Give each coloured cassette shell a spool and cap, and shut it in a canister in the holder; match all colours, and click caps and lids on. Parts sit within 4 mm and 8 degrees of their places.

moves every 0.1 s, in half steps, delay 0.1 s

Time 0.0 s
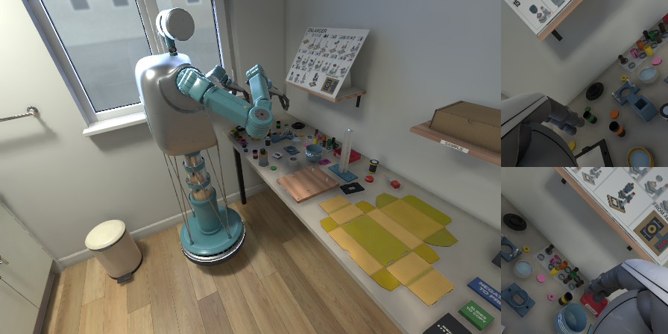C534 R521611537500600500588500547096t515488623i521606624m504606625e500591457 L471624610500600500412500453096t515512623i521394624m504394625e407596654

hold
R502502490 L509500506500496500500
R505504476 L522498515500492500500
R510508454 L539496526500484500500
R513510436 L557494536500478500500
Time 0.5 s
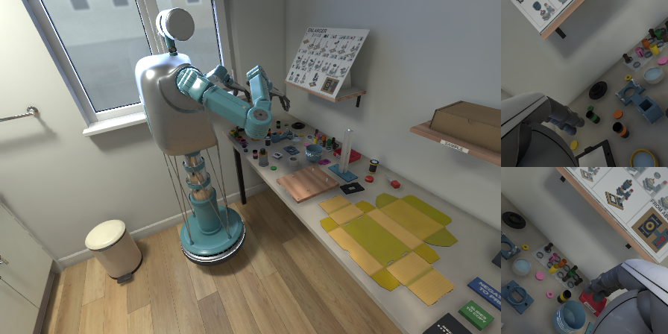C534 R522612534500600500588500547096t515488623i521606624m504606625e499590454 L474624612500600500414500449096t515512623i521394624m504394625e408596654

R517514421 L572492546500472500500
R520518409 L582492554500468500500
R522522403 L586492558501466498500e554482479
R521524405 L586494558503466499500e557478476
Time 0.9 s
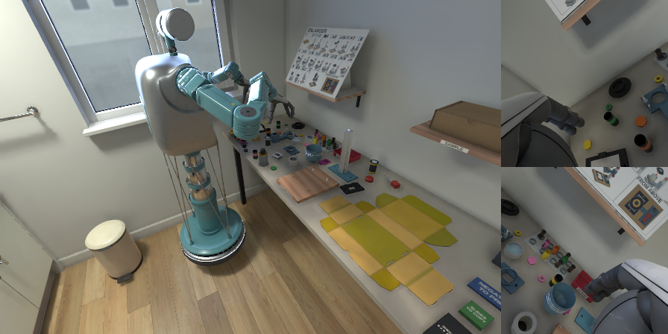C534 R526615516500600500588500547096t515488623i521606624m504606625e489580436 L490622622499600499427499432096t515512623i521394624m504394625e416595651

R520526413 L588496559503464499500e559478470
R516526427 L588496559501464498500e562476463
R513524447 L588498559501466498500e565470457
R507522466 L589498557501466498500
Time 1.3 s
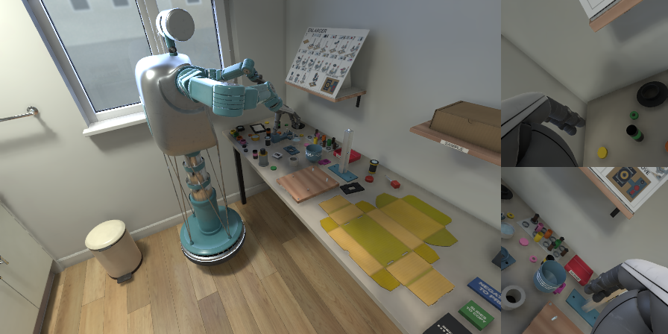C534 R529621499500600500588500547096t515488623i521606624m504606625e478555423 L509621635499600499447499415096t515512623i521394624m504394625e429590644

R505518483 L582502553503468499500
L572506546503472497500
L552510536503478497500
L533512524501484498500
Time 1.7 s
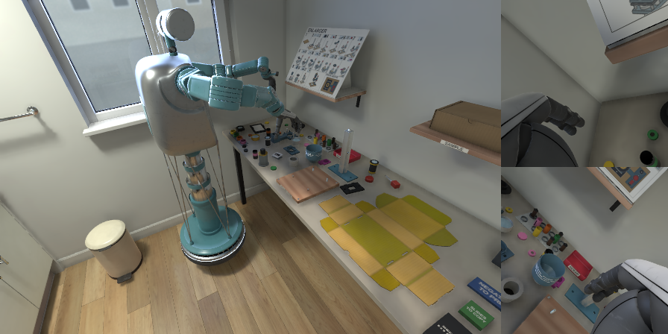C534 R530624495500600500588500547096t515488623i521606624m504606625e477551423 L525622645499600500467499406096t515512623i521394624m504394625e443582632

L518510514501492498500
L509504506
hold
hold
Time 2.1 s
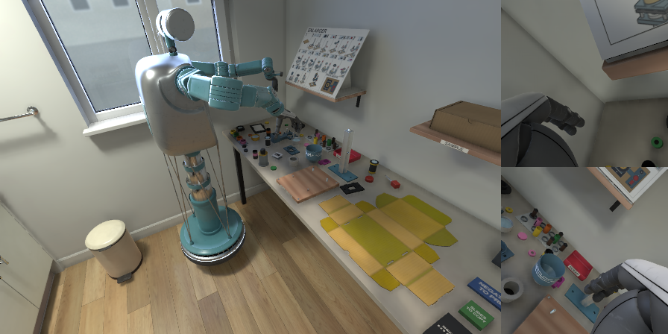C534 R530624496500600500588500547096t515488623i521606624m504606625e477551423 L529624647500600500472500404096t515512623i521394624m504394625e448578625

hold
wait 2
R500498500e498504499 Le500504504
Re496504499 Le501508507
Re497502501 L500498500e501510509
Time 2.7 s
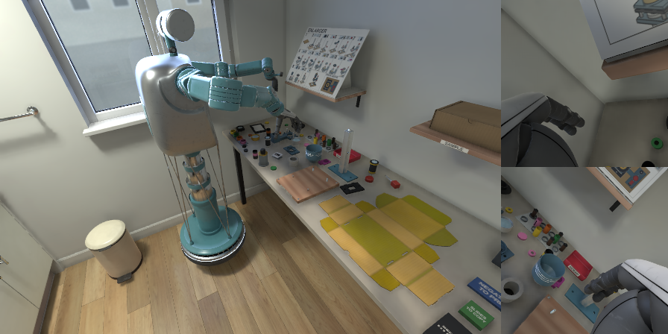C534 R530624496500600500588500547096t515488623i521606624m504606625e477551423 L529624647500600500472500404096t515512623i521394624m504394625e448578625

Re497500501 Le503512510
Re496502500 Le503516510
Re495502502 L500498500e503518510
R500498500e495500502 Le504520510
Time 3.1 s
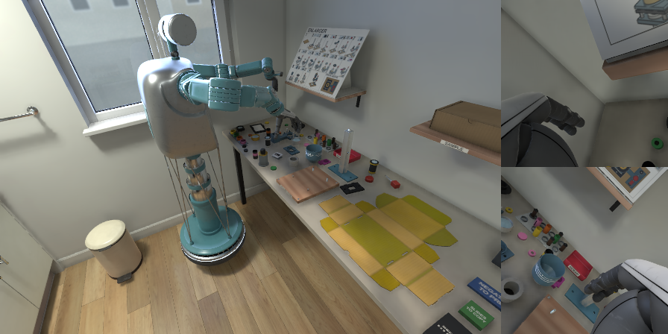C534 R530624496500600500588500547096t515488623i521606624m504606625e476552423 L529624648500600500472500404096t515512623i521394624m504394625e448582628

Re492500503 Le504522512
Re492502503 Le506522513
Re490502504 Le506522513
R500498500e489502506 Le507524514
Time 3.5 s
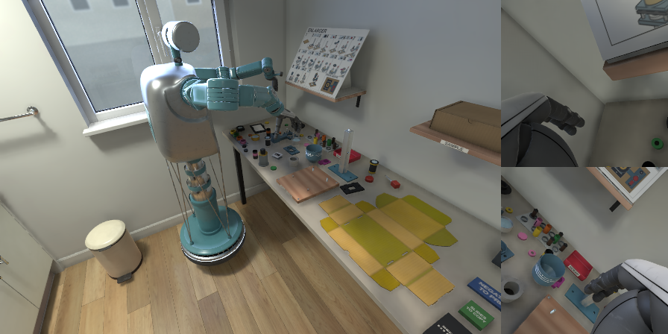C534 R530624496500600500588500547096t515488623i521606624m504606625e475552423 L529624648500600500472500404096t515512623i521394624m504394625e449586630

Re486502507 Le507526514
Re484504509 Le508526512
Re484504509 Le510526513
Re481506510 L500498500e510526513
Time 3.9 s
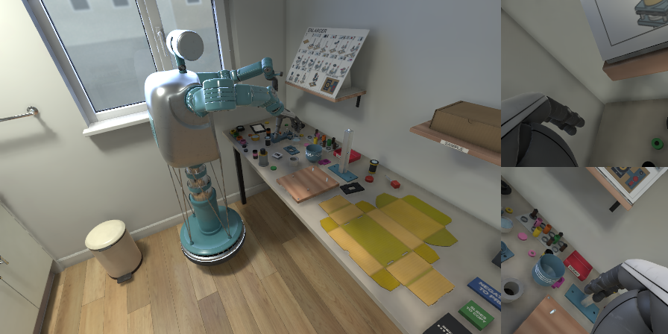C534 R530624496500600500588500547096t515488623i521606624m504606625e471553425 L529624648500600500472500404096t515512623i521394624m504394625e451593634

Re481508510 Le511526511
Re481510510 Le511526511
Re479514509 Le511524511
Re479518509 Le511524511
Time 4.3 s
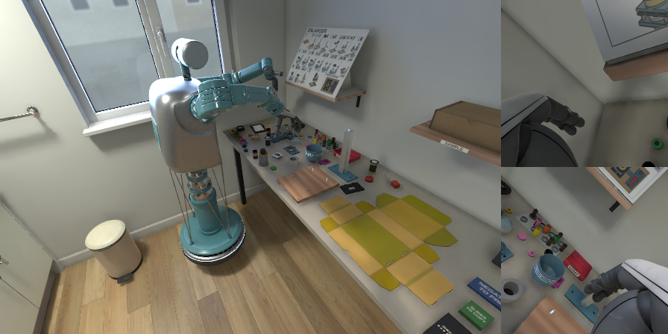C534 R530623496500600500588500547096t515488623i521606624m504606625e468554427 L529623648500600500472500404096t515512623i521394624m504394625e452597635

Re479522509 Le511524509
Re480526507 Le513524510
Re482530508 L500500500e513524510
Re483534506 Le510516513
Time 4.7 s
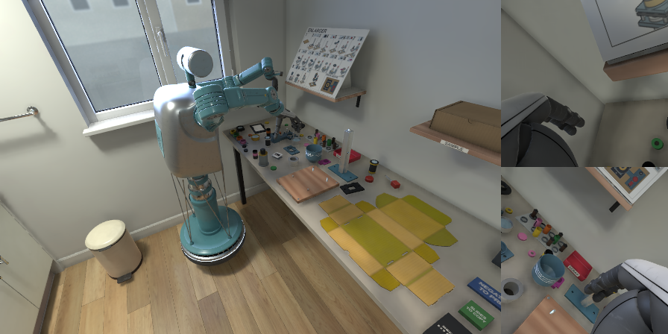C534 R530623496500600500588500547096t515488623i521606624m504606625e464559429 L529623647500600500472500404096t515512623i521394624m504394625e455602638

Re485536505 Le507502520
R498500499e487538506 Le504494523
Re487540506 Le503494520
R500502500e489542506 Le504496517
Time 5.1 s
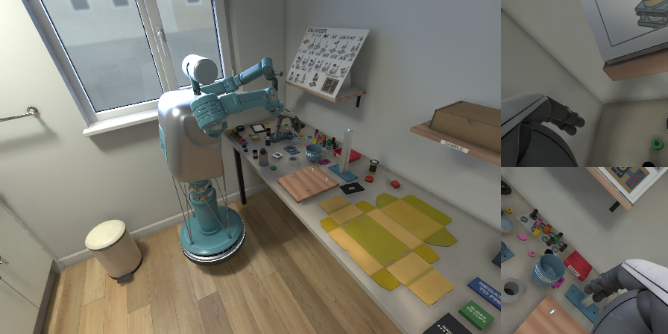C534 R530623496500600500588500547096t515488623i521606624m504606625e460566430 L529623647500600500472500404096t515512623i521394624m504394625e457604641

Re493544506 L500502500e505500515
Re495538507 Le504500510
Re496530505 Le503498508
Re499524504 Le502498505
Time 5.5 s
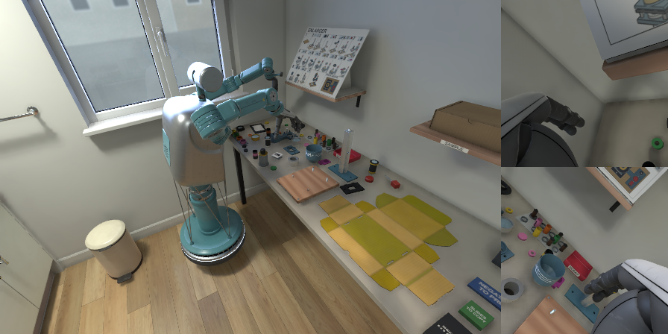C534 R530624496500600500588500547096t515488623i521606624m504606625e458575431 L529624648500600500472500404096t515512623i521394624m504394625e457604645

Re499520504 Le502500505
Re500518504 Le501500503
L500504500
R500502500e501510503 Le501500503
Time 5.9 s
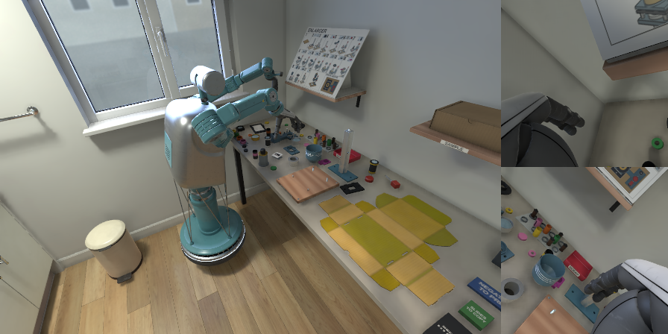C534 R530624496500600500588500547096t515488623i521606624m504606625e458580432 L529624647500600500472500404096t515512623i521394624m504394625e458603646

Re501508503
hold
hold
hold
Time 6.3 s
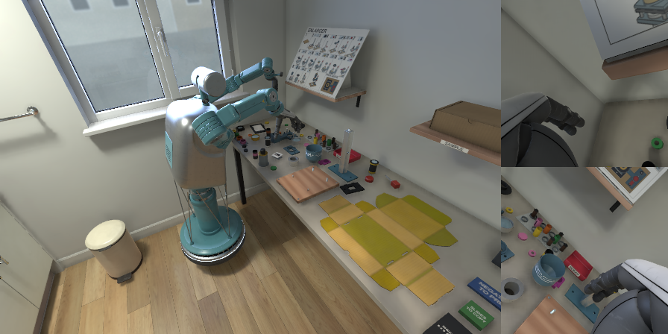C534 R530624496500600500588500547096t515488623i521606624m504606625e458582432 L529624647500600500472500404096t515512623i521394624m504394625e458603646

hold
hold
hold
Li499500500m500504500
Li498500500m500524497
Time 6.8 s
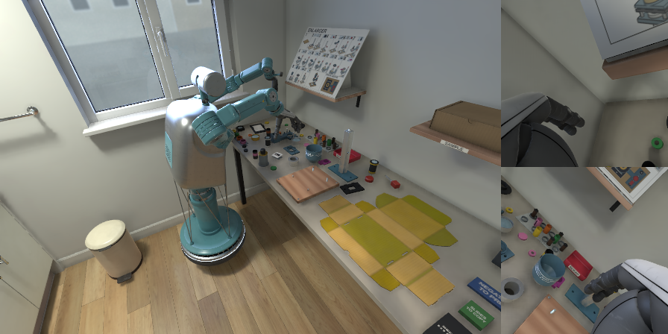C534 R530624496500600500588500547096t515488623i521606624m504606625e458581432 L528624647500600500472500404096t515512623i521394624m504394625e458603646

Li496500500m501550480
Li495500500m502554456
Lm501533457
Lm501512474
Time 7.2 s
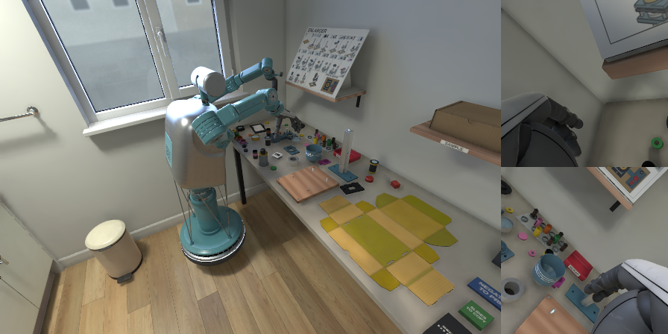C534 R530624496500600500588500547096t515488623i521606624m504606625e458581432 L528624647500600500472500404077t515512623i517394624m505445604e458603646

hold
Lm500501495
hold
B496496497
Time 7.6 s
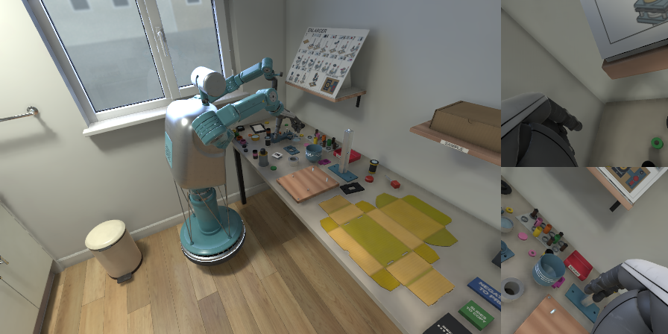C534 R530624496500600500588500547096t515488623i521606624m504606625e458581432 L528624647500600500472500404071t515512623i515396624m506456577e458603646

B488488490
B477479481
B468471473
B461465468
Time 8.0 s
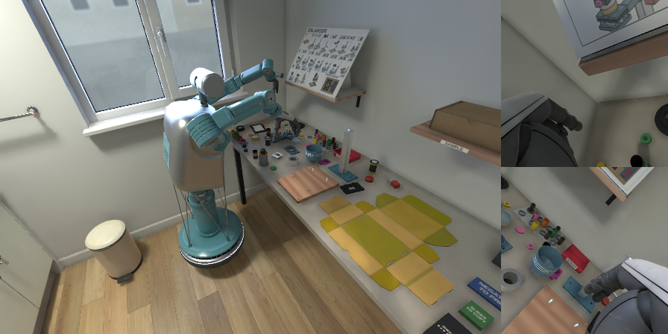C534 R527624486500600500590500544096t515488623i521606624m504606625e452581424 L530624637500600500469500405071t515512623i515396624m506456574e459604638

B457462465
L500500500 B456461464
B457462465
B461466469
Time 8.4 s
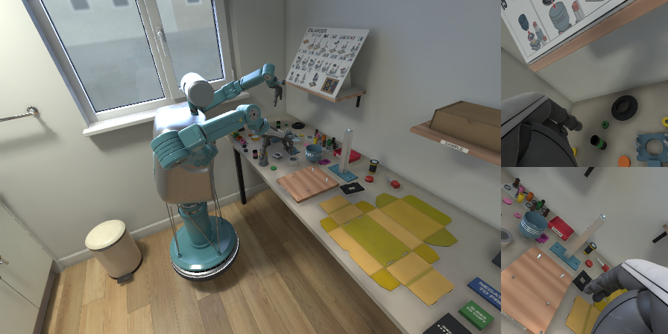C534 R509624444500600500594500533096t515488623i521606624m504606625e425581389 L530624595500600500458500409071t515512623i515396624m506456574e460603600

B468471474
B477478480
B486487488
B497495494
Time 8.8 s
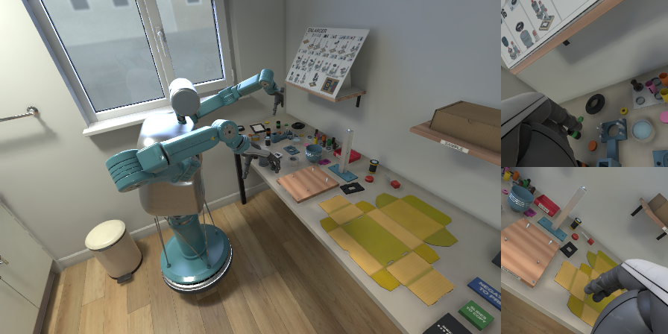C534 R496624419500600501596500526096t515488623i521606624m504606625e410582374 L528624568500600500451500413071t515512623i515396624m506456574e459603582

B508493491
B519484480
B528472467
B535464458
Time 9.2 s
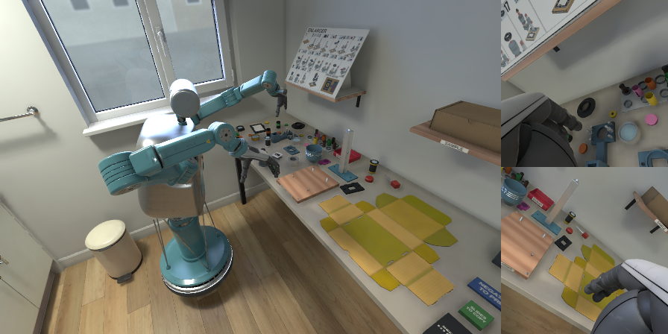C534 R497623414500600500597500523096t515488623i521606624m504606625e411581371 L534624562500600500448500414071t515512623i515396624m506456574e466604577

B538461454
B537462455
B532466460
R498500499 B525474469
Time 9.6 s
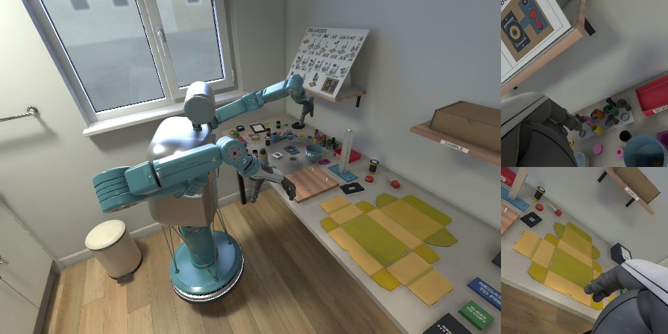C534 R507624382500600500600500508096t515488623i521606624m504606625e415582351 L566624522500600500436500423071t515512623i515396624m506456574e503603546

B515484482
B505495494
hold
hold
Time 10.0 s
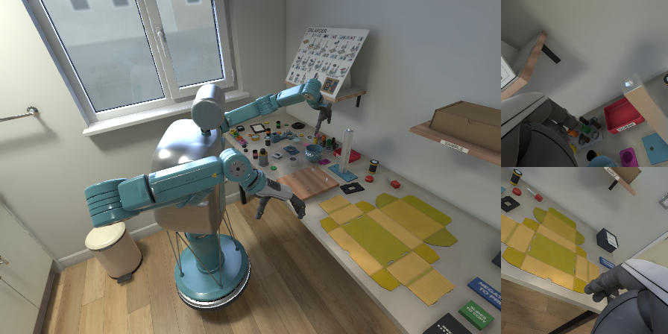C534 R509624371500600500600500503096t515488623i521606624m504606625e416582347 L575624508500600500432500426071t515512623i515396624m506456574e511603538

hold
hold
hold
hold
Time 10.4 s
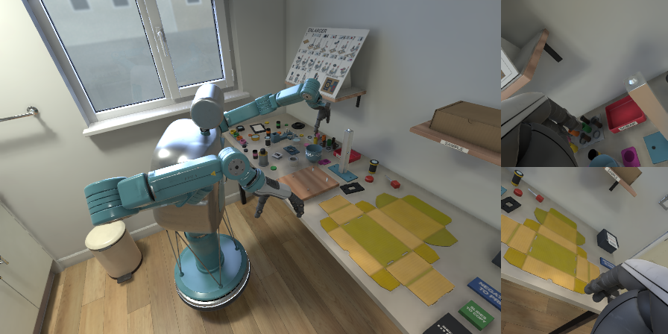C534 R509624372500600500600500503096t515488623i521606624m504606625e416582347 L574624509500600500432500426071t515512623i515396624m506456574e510604539

hold
L503510510500506500500t500499501i500502501e494500521
L506522524500514500500t500494501i500508501e490500541
L509536542500522500500t500489501i500512501e486508561
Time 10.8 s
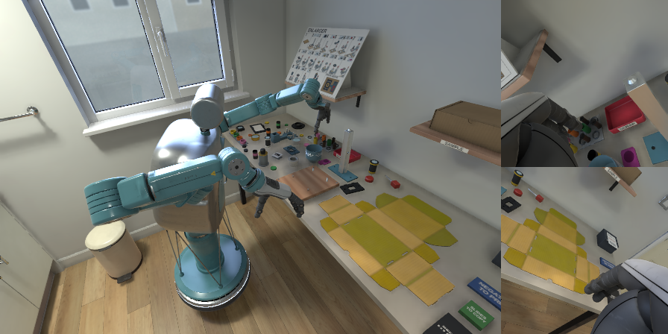C534 R509624372500600500600500503096t515488623i521606624m504606625e416581347 L575625511500600500430500428070t515512623i515398625m506456574e509603543

L511550552500530500500t500487501i500512497e480518576
L514560562500536500500t500489501i500510491
L514562566500538500500i500511484
L514566566500538500500t500498497i501511485
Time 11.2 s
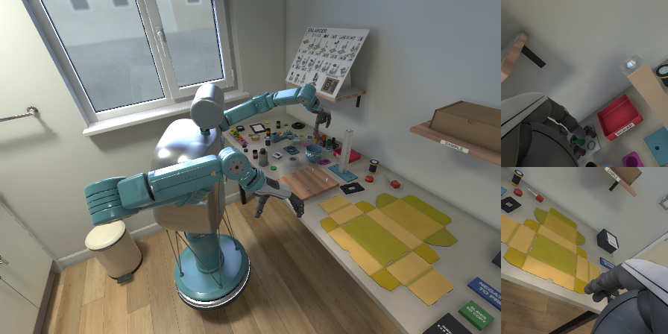C534 R509624372500600500600500503096t515488623i521606624m504606625e416581347 L577635520500600501418500443048t515498626i515413622m506456574e506607556

L515566564497538501500t500495492i501509491
L515566564497538501500t500490485i500503497
L514566566500538500500t500489484i500502500
L513568564501540498500t500490489
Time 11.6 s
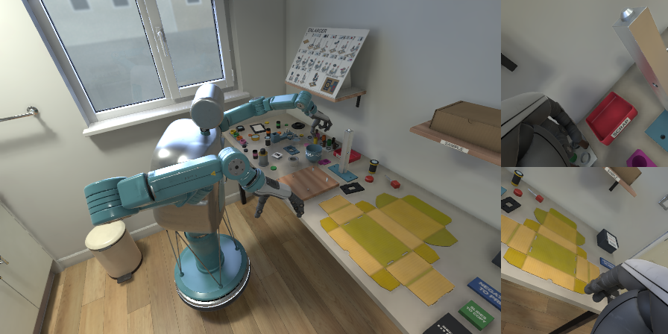C534 R509624372500600500600500503096t515488623i521606624m504606625e416581347 L580649534500600500405499469034t516490618i516425607m506456574e499617570

L514570562500540500500t500497502i501506498m501500499
L512572561500538500500t500502501i500501500m501500500
L513572559500538500500t500500498i500501500
L510568549500536500500t500493496i501506499m500500498
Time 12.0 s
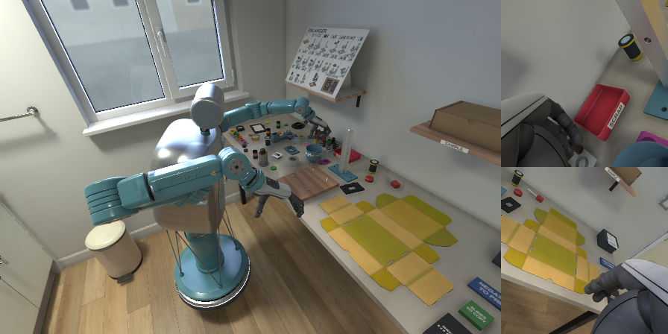C534 R509624372500600500600500503096t515488623i521606624m504606625e416581347 L583666549500600500400500501026t516484610i517428607m507456574e492627578

L508562538501530498500t501486495i502513495m500500497
L506548524501522498500t500500499i499497501m500500501
L504532512500514500500t501503500m500500502
L501516503500508500500t500505501
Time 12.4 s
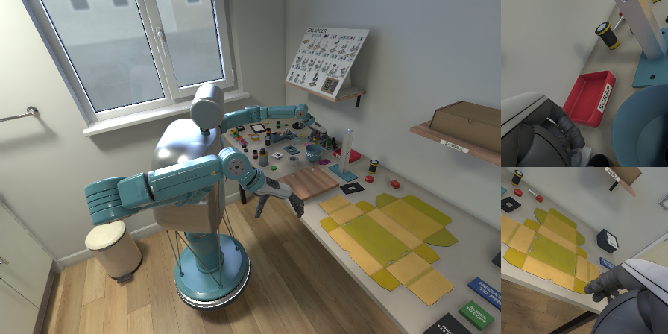C534 R509624372500600500600500503096t515488623i521606624m504606625e416581347 L585677556500600500402500519013t516475606i518436605m507456572e491631579

L500506500
Li500499500
hold
L500500500
L501510503
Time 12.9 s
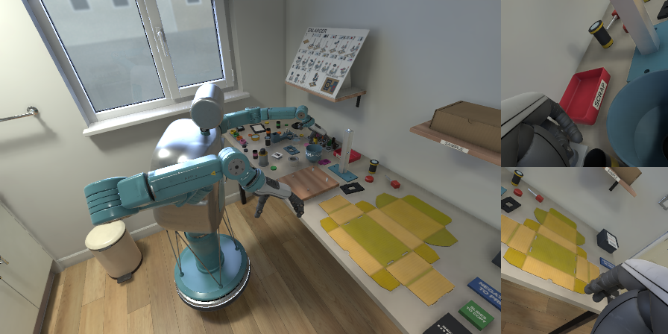C534 R509624372500600500600500503096t515488623i521606624m504606625e416581347 L585679557500600500403500523023t516479607i516427608m507456574e492632578

L502520505
L503526503
L501528503t500497500i500503500
L499526502t501495500i501505500
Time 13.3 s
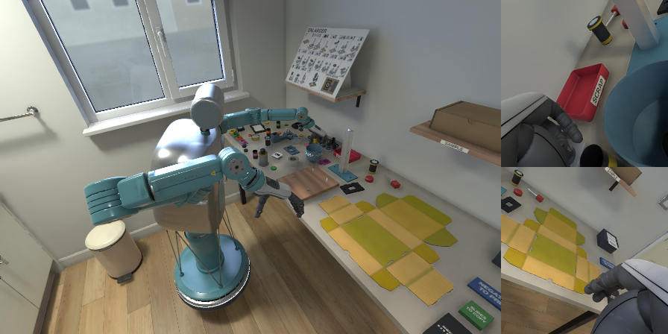C534 R509624372500600500600500503096t515488623i521606624m504606625e416581347 L585682557500600500403500523023t516479607i516427608m507456574e492634578

L500518500i501505500
L500510500i501505500
Lt500502500i500501500
Lt500500499i500502499m500500499
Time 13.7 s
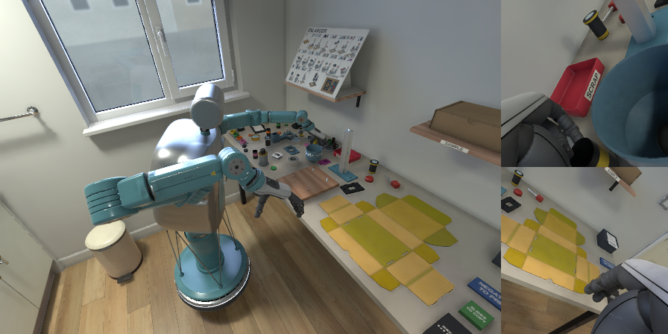C534 R509624372500600500600500503096t515488623i521606624m504606625e416581347 L585686558500600500403500523016t517476607i517432608m507456574e492636577

Lt500497498i501504498m500500497
Lt500495498
Lt500496499i500504499m500500497
L500498500t500495499i500506499m500500497
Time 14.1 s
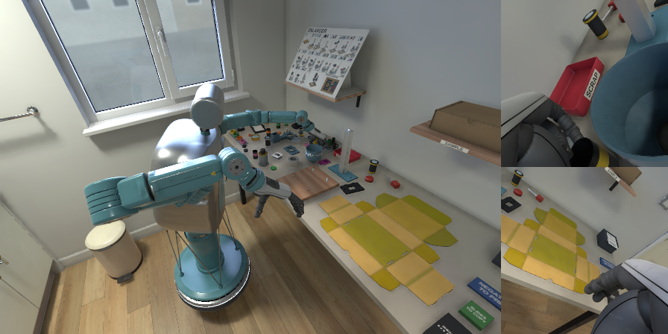C534 R509624372500600500600500503096t515488623i521606624m504606625e416581347 L585686558500600500403500523016t517475606i518433607m507456572e492636577

L497482503500496500500m500500497
L491464507500490500500i501506498m500500497
L470452520500482500500e469472535
L446448537500476500500m500500497
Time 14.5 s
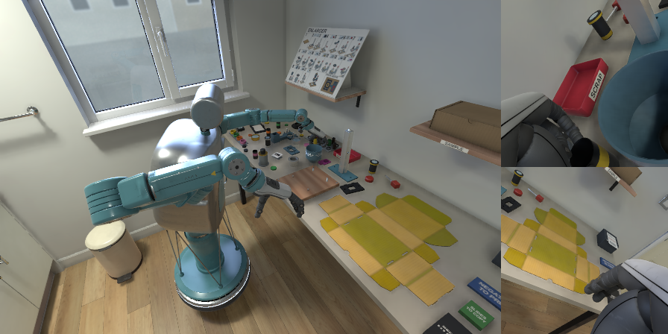C534 R509624372500600500600500503096t515488623i521606624m504606625e416581347 L584683558500600500402500519015t517475606i517433608m507456568e491634579

L426454550500470500500
L415462556497466501500m500500497
L409470560497466501500
L408474562499466502500
